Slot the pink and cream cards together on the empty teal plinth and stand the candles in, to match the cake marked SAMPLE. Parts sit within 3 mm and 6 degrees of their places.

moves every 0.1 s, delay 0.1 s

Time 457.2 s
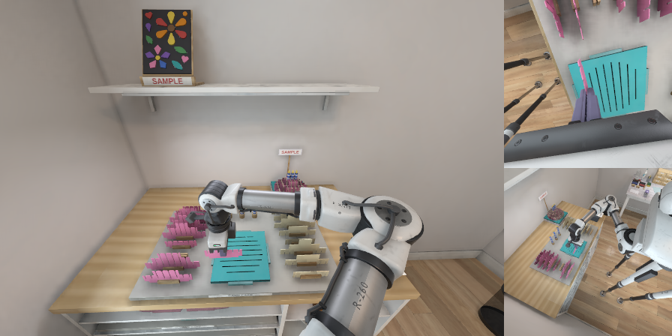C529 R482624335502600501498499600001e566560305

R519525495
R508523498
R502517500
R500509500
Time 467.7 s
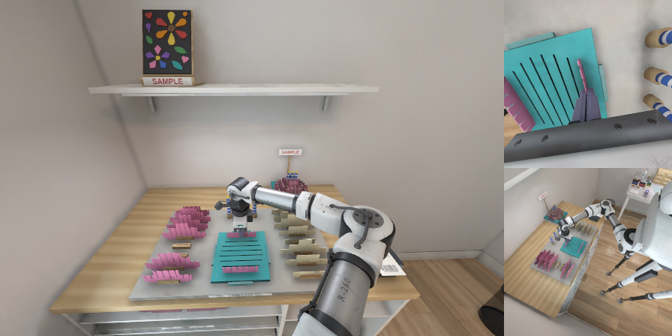C529 R493641368501600501498499600001e562570312

hold
hold
hold
R500499500
R500494500
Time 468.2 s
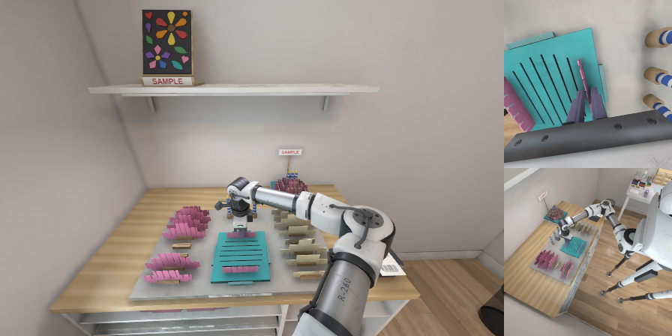C529 R493641368501600501498499600012e562570312

R500486499
R497473498
R493462495
R481460487
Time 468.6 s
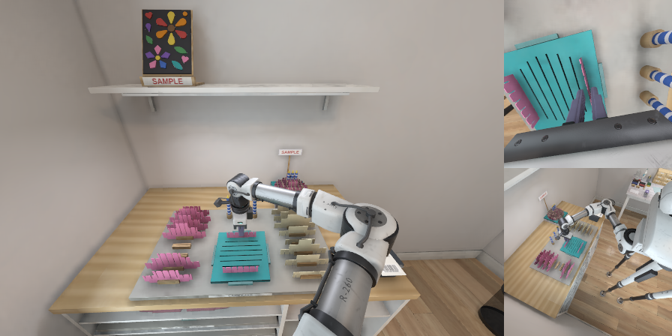C529 R492635368501600501498499600012e562567311

R470465478
R461474472
R457483469499500500500
R454490467
